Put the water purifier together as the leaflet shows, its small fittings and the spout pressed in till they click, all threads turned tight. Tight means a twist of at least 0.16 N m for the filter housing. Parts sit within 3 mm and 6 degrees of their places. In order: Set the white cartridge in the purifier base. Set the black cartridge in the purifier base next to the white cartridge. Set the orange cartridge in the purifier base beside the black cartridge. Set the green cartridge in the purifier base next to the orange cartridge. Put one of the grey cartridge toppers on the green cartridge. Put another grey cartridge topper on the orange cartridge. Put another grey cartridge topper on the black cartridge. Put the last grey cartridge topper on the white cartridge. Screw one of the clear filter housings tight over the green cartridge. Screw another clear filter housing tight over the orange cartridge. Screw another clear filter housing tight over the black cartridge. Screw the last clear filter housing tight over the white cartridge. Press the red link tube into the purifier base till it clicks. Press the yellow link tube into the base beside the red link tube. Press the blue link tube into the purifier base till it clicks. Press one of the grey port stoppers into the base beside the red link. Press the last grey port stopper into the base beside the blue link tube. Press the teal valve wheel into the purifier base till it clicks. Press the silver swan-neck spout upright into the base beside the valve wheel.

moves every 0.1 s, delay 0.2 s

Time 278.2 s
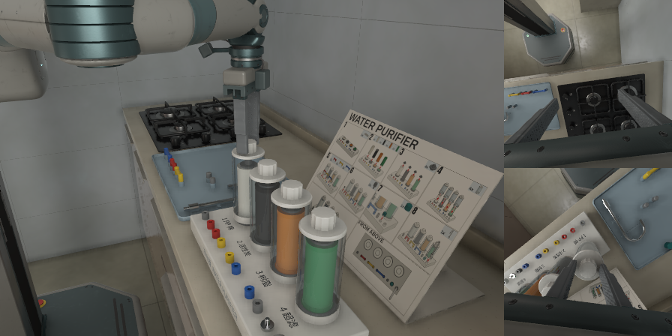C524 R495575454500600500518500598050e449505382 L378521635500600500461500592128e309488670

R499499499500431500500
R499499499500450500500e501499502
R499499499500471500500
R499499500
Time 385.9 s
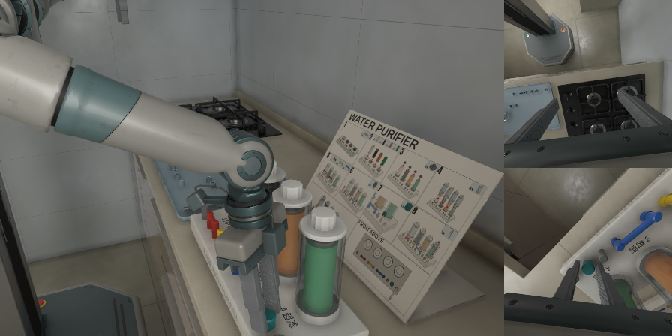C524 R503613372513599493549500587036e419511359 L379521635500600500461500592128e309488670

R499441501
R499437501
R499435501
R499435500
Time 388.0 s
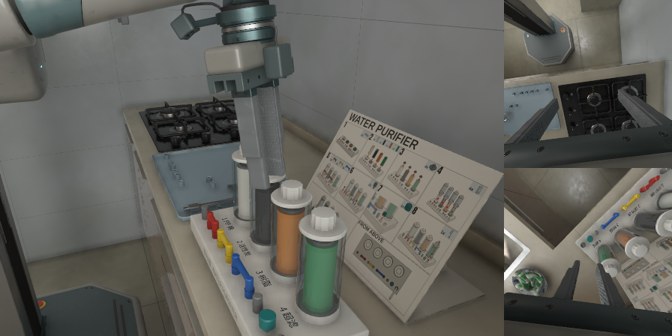C524 R504554367513599492550501587036e414504352 L380522631500600499462501592128e310488666

B491444498
B490439498
B490436498
B490435499
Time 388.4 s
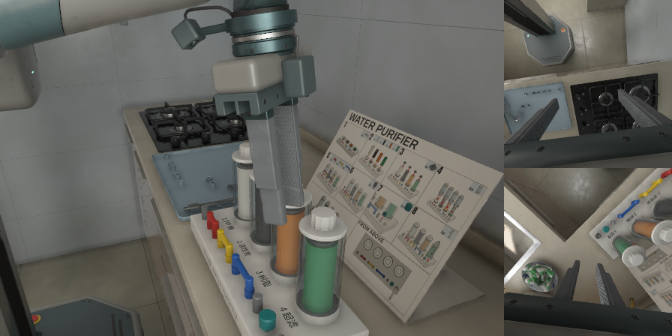C524 R509556341513599493550500587036e418504329 L387521605500600500462500593128e316488644

B490437498
B491442498
B492450498
B493459499
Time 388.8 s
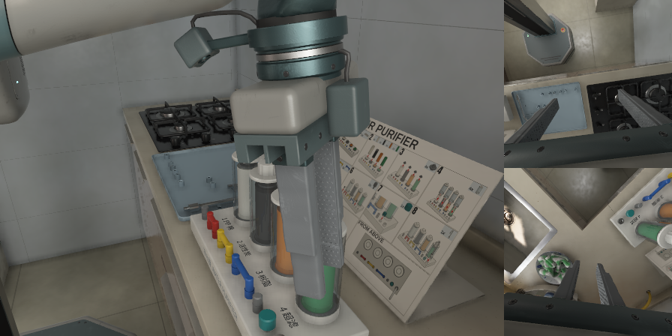C524 R514556317513599493550500586036e424504303 L393521581500600500462500593128e323488617

B495470499
B498482499
hold
hold
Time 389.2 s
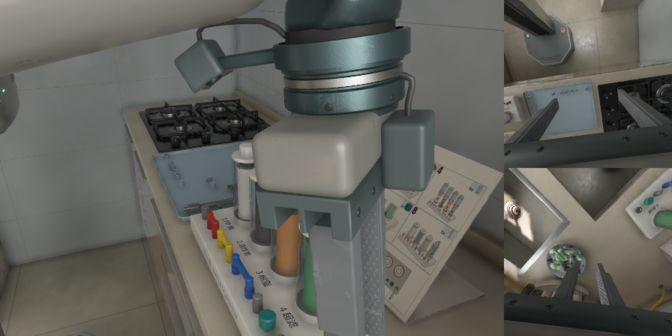C524 R517556303513599493551500586036e427504289 L396521568500600500463500593128e327488604

hold
hold
hold
hold
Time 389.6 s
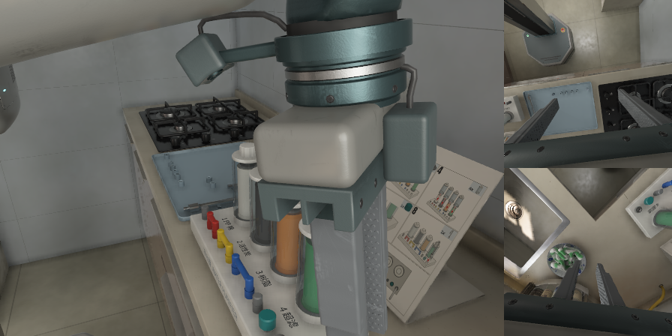C524 R517555304513599492551500586036e427504289 L396521569500600500463500593128e327488604

hold
hold
hold
R498487501
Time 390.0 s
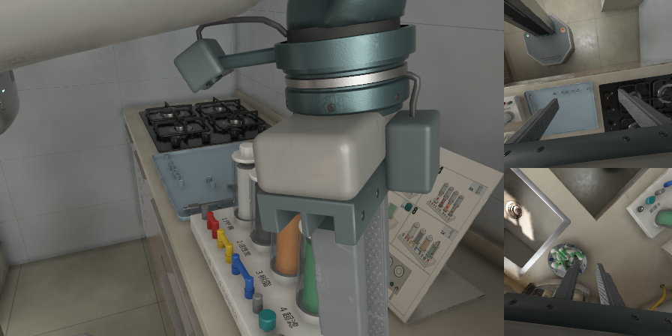C524 R517556303513599492551500586036e426504289 L396521568500600500463500593128e327488604

R498476502
R497466506
R495463512
R491473524500503500500
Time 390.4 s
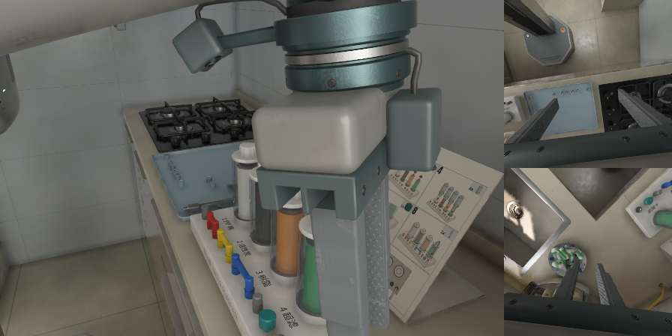C524 R517550304513599492551500586036e427504289 L396521568500600500463500593128e327488604

R487487536500507500500
R484502549499514499500
R481513557499519499500
R479519561499523499500
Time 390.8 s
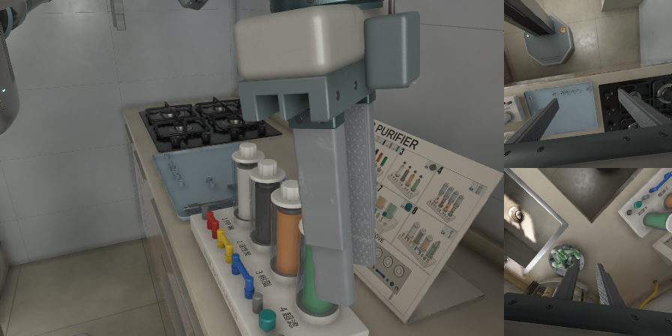C524 R514544313513599491556500583036e429504290 L396521568500600500463500593128e327488604

R478521563500524499500
R478522563500524499500
R478522564500524499500
R477522564499525499500
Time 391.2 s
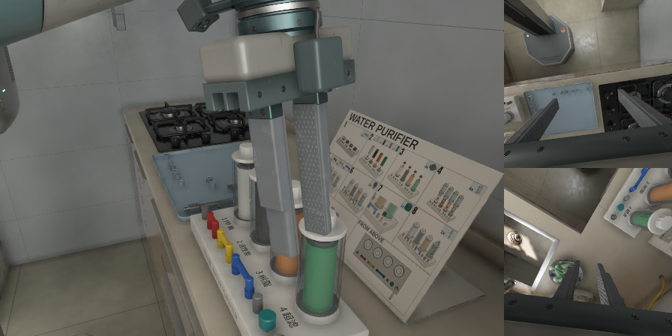C524 R508551333512598487575500566036e433505292 L396521568500600500463500593128e327488604

R477522564499525499500
R477523564499525500500e541509526
R478522563500525500500e543509531
R478522564500525500500e544511534
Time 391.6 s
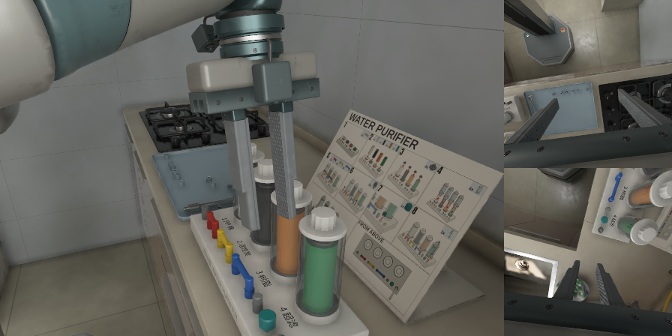C524 R500559356508598482591500540036e444508299 L396521568500600500463500593128e327488604

R477522564499525499500e546513539
R477522564499525500500e546512542
R477523564499525500500e545507545
R477522564499525500500e544498548
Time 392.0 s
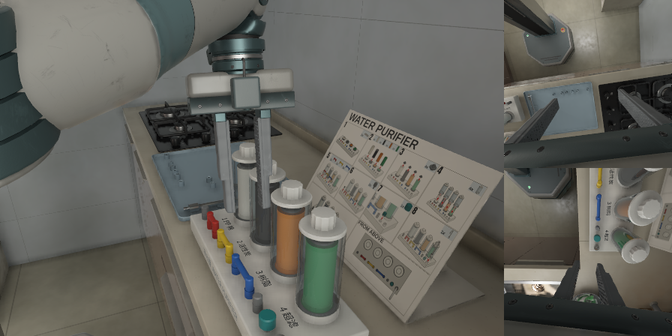C524 R493566376503598479599500514036e458511310 L396521568500600500463500593128e327488604

R477521564499525500500e543494553
R477521563499525500500e540494554
R477521563499525500500e538499558
R477522563499525500500
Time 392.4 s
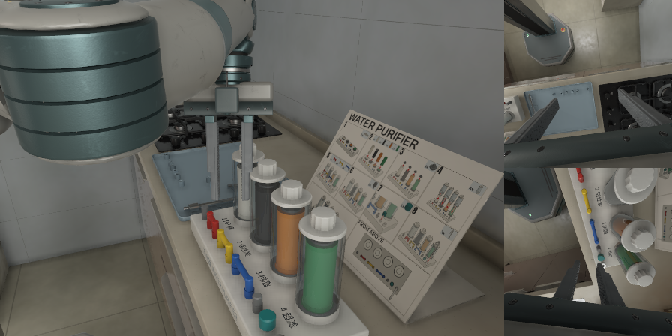C524 R486574396497597477599500487036e472511326 L396521569500600500463500593128e327488604

R477523564499525500500
R477522564499525500500
R477522565499525500500
R476522564499524501500
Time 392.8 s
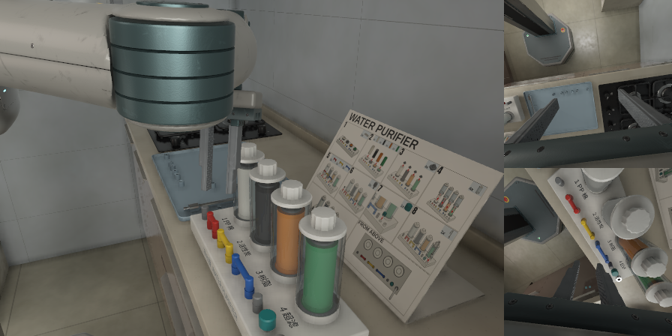C524 R480580414492597477593499464036e483513345 L396521569500600500463500593128e327488604

R476522564499524501500
R477523564500524501500
R477523565500525501500e509518559
R477523565500525501500e506518558
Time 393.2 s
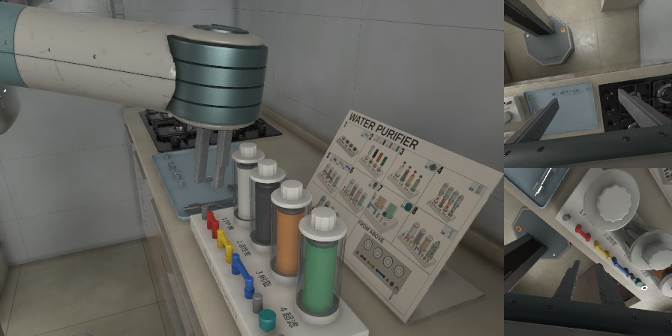C524 R472588438484596479578499438036e489520365 L396521569500600500463500593128e327488604

R478522565500525501500e503518557
R478524565500525501500e499523556
R478526564500524501500
R478529564500523501500
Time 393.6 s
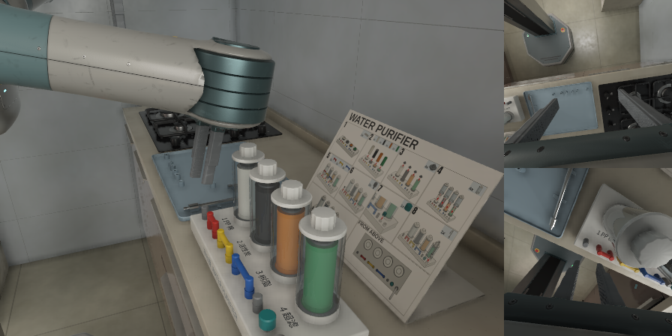C524 R466595456478596482561499421036e490526384 L396521569500600500463500593128e327488604

R479533561500521500500
R482538552500515500500
R486543539501509500500
R491541524
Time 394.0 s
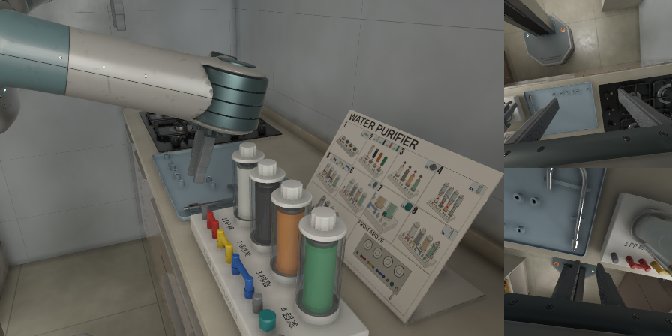C524 R460605476473595487541499409036e487535400 L396521569500600500463500593128e327488604

R495535512
R498523504
hold
hold
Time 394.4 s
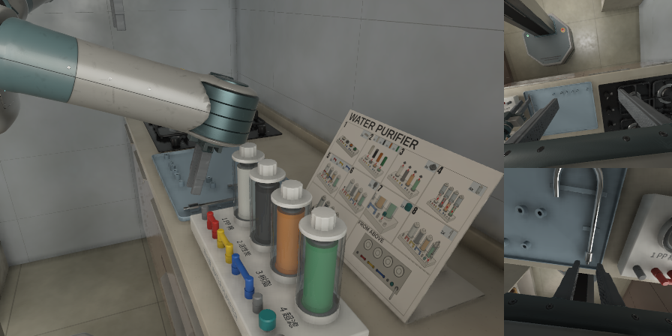C524 R458617483472595488538500407036e484542406 L396521569500600500463500593128e327488604

hold
hold
hold
hold
hold
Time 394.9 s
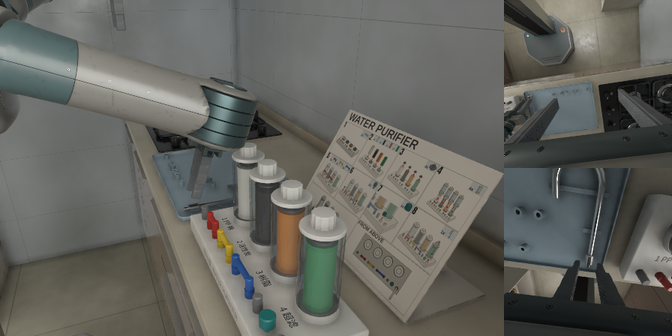C524 R458618483473596489538500407036e484542406 L396521569500600500463500593128e327488604

R500499497
hold
hold
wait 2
R499506499
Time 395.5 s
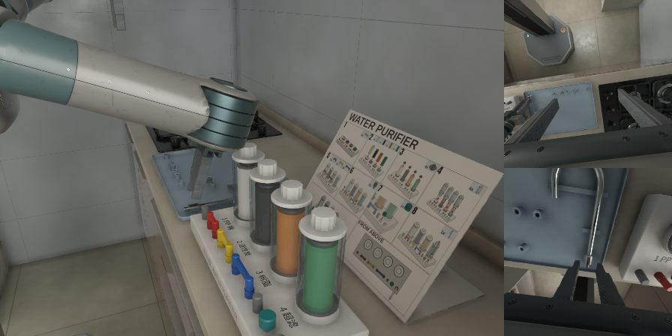C524 R458618482473596489538500407036e484542406 L396521569500600500463500593128e327488604

R499513499500499500500
R499522499
R500527499
R500525499
R499520498
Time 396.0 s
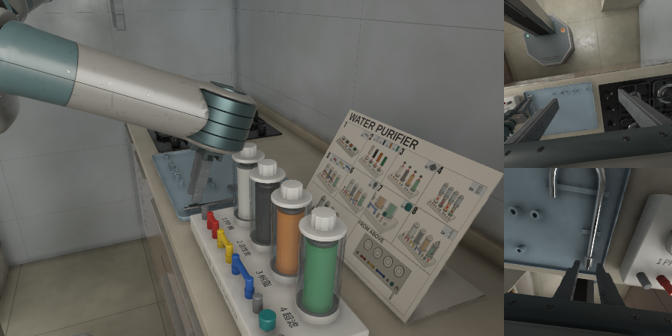C524 R458623482473595488538500408036e483545406 L396521569500600500463500593128e327488604

R499511499
R499505499
hold
R499500499500500499465
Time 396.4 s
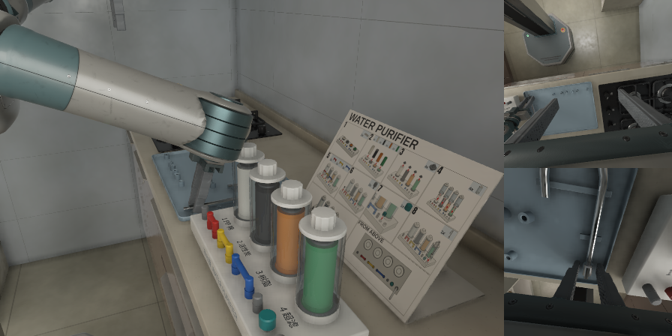C524 R458629482473595488539500408036e482548406 L396521569500600500463500593128e327488604

hold
hold
hold
R500499499
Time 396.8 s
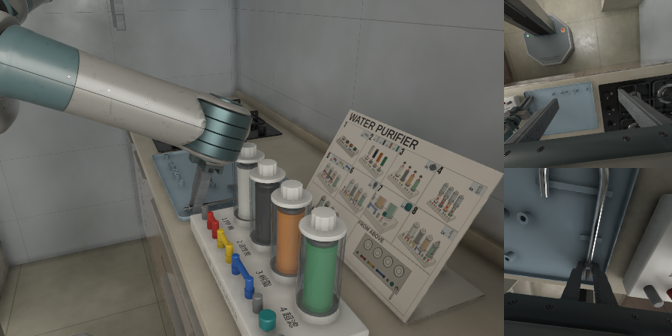C524 R458629482473596488539499408021e482548407 L396521569500600500463500593128e327488604

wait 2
R500488498
R500475498
R501457494
R503445489
R507439480502499500500
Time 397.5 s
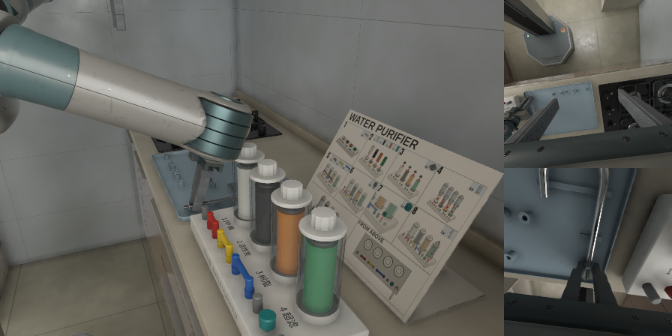C524 R458623482473596488539499408021e483545406 L396521569500600500463500593128e327488604

R511438471504497499500
R515439464509493497500
R517441460513490495500
R518442459516488493500
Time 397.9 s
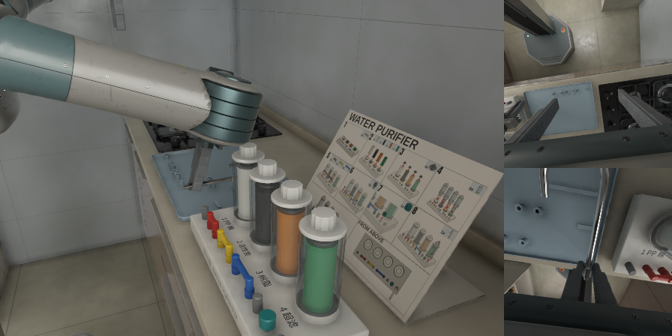C524 R461604475475597492541503409021e488535396 L396521569500600500463500593128e327488604

R518443459517488493500
R518445458517487493500
R518448458517487493500
R518457457517487492500
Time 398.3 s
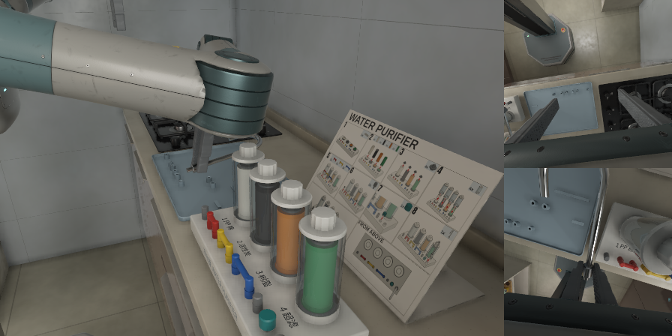C524 R466588464482598505552514416021e489525373 L396521569500600500463500593128e327488604

R518467457518487492500e479484424
R519480457518487492500e472492421
R519490457518486492500
R518498457518486492500
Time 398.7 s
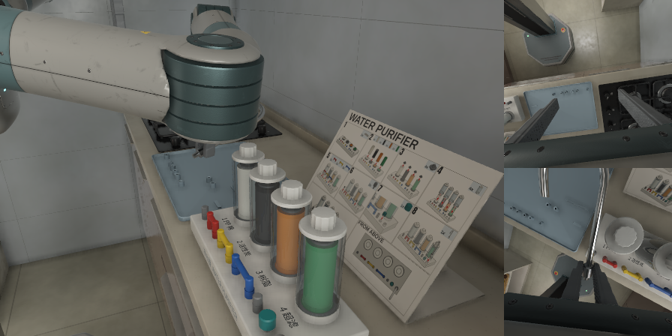C524 R473575449489596524567525430021e484519348 L396521569500600500463500593128e327488604

R518503456518486492500
R518506456519487492500
R518507456519487492500
R518508457519487492500 L499499499
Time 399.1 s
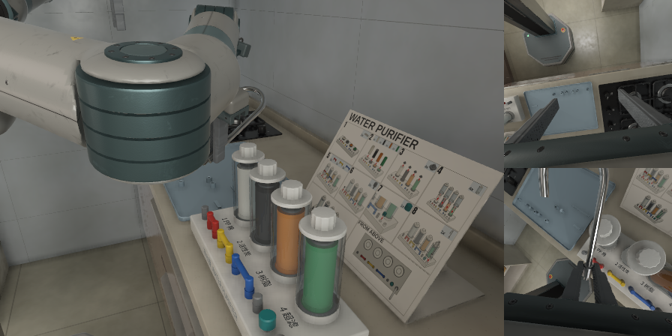C524 R479575435492591541579532447021e470521324 L396521569500600500463500593128e327488604

R518507457519487491500
R517507457518487491500
R517507456518487491500
R517507456518487491500
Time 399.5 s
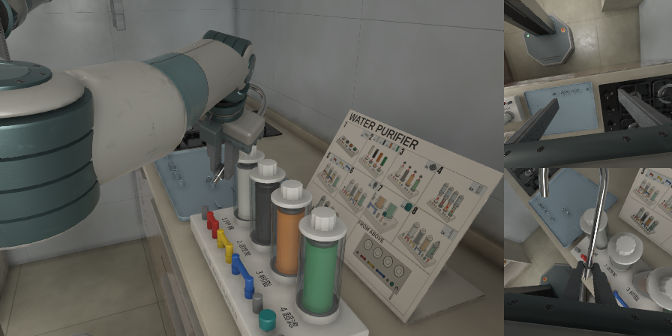C524 R485578422492581558588534466021e453520306 L396521568500600500463500593128e327488604

R517507456518486491500
R517506456519486491500
R517506456519486491500
R517506455519487491500
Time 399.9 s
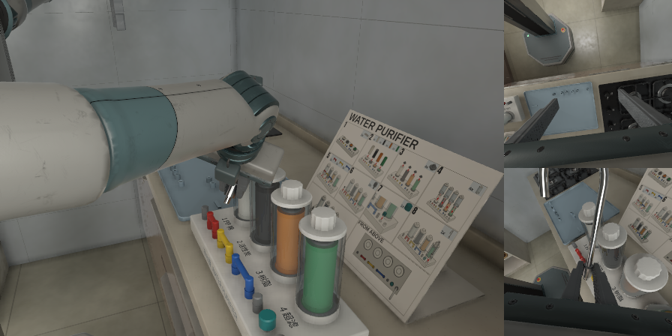C524 R490580410489570570594531483021e442517298 L396521568500600500463500593128e327488604

R516506456519487491500
R516505456519487491500
R515504456519487491500
R515504455519486491500
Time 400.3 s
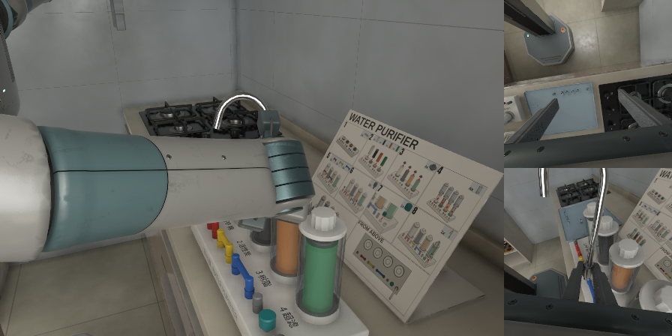C524 R496582394483554583597523505021e439517296 L396521568500600500463500593128e327488604

R514505455518486491500
R514506455518486491500e523529520
R514508455517487492500e527533525
R514513457514489493500e529534529
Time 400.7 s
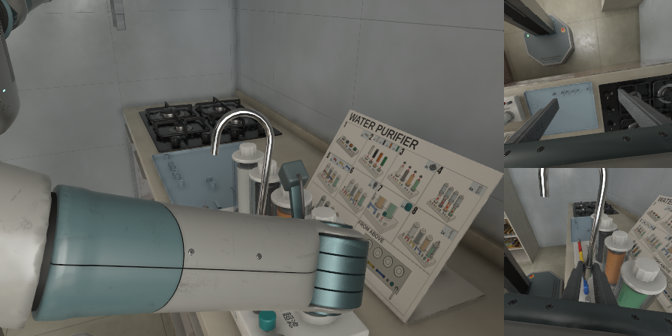C524 R501584379474538589597510523021e443524299 L396521568500600500463500593128e327488604

R512521460510492495500e529535531
R509532470506495497500
R505542480
R502542490
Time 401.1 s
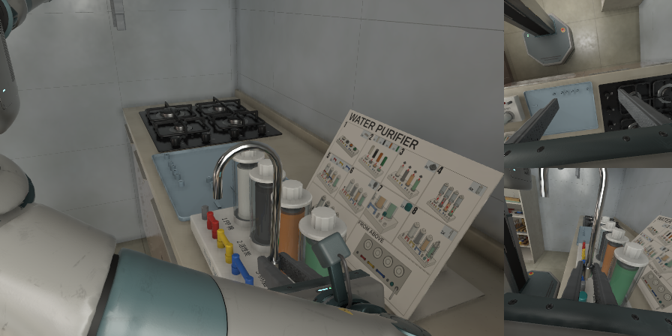C524 R505589367468528591594501533021e451535308 L396521568500600500463500593128e327488604

R499537496
R498524499
hold
hold
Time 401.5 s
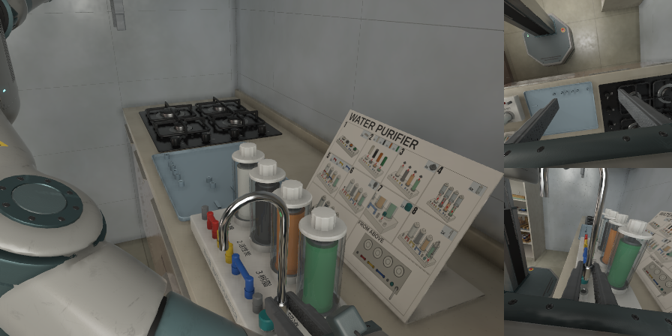C524 R507601363467526591594499534021e455544316 L396521568500600500463500593128e327488604

hold
hold
hold
hold
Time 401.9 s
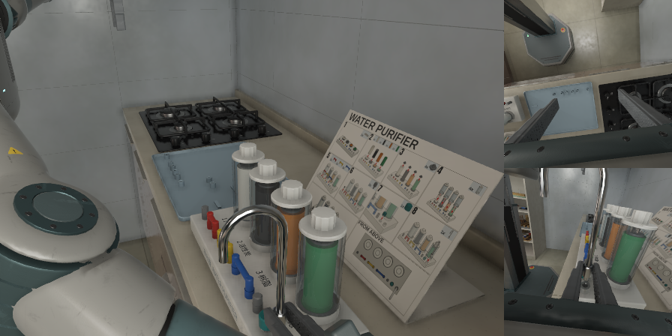C524 R507604363467527590594500535021e455544317 L396521568500600500463500593128e327488604

hold
R499499502
hold
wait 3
R498502500500499500500
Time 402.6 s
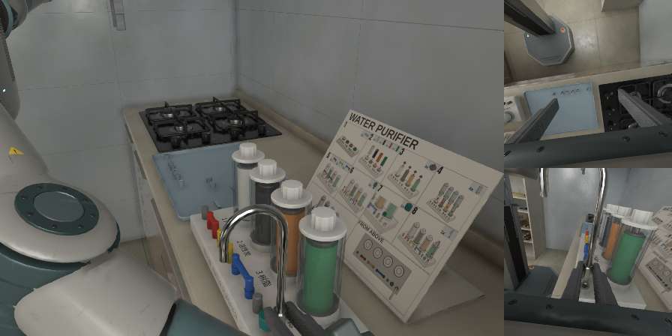C524 R507604363467527590594500535021e456544317 L396521568500600500463500593128e327488604

R498505500
R498508500
R498509500
R498508500
R498507500
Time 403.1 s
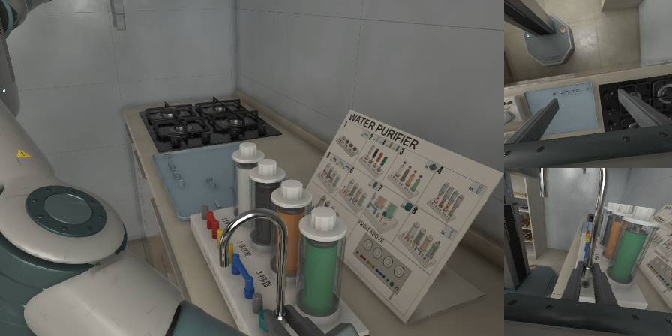C524 R506606363466527590594500535021e457546319 L396521568500600500463500593128e327488604

R499505501
R499504501
R499504500500500501500
R498503500
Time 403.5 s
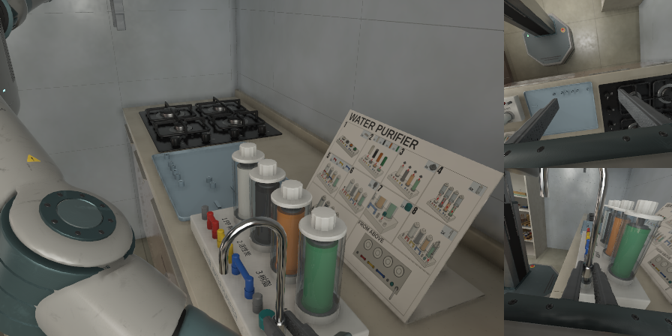C524 R506608363466527590594500535021e457548321 L396521568500600500463500593128e327488604

R498502500
hold
hold
hold
